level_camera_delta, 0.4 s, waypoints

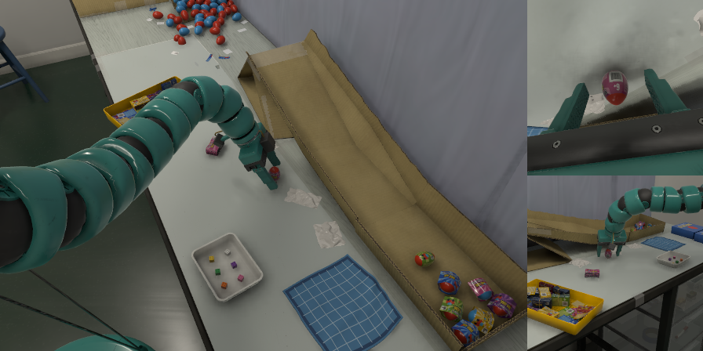R 21 708 690, 47 88 -5, 11 0 99, 72. Camera 732, 0 72 69, 100 1 0

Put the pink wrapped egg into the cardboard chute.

R500500500500500499454
